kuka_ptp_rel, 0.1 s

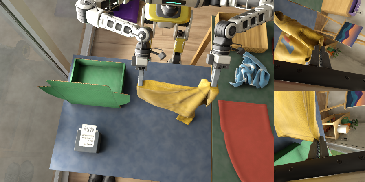R joints 114 38 -94 109 63 -78 -16, 550 -125 328, 78 0 -63, 63 0 78, 4. L joints 136 41 -109 102 -99 69 -26, 550 170 408, 78 0 -63, 63 0 78, 4. Torso joints 380. Base. Camera 863 -106 1220, -29 -3 -96, -10 100 0

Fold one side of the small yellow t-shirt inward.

R: PTP_REL {A1 -0.28, A2 0.57, A3 -0.01, A4 1.90, A5 0.07, A6 -0.74, A7 1.10}
R: GRIP(0.9)
L: PTP_REL {A1 0.15, A2 0.95, A3 0.05, A4 2.08, A5 0.11, A6 0.54, A7 1.05}
L: GRIP(1.4)
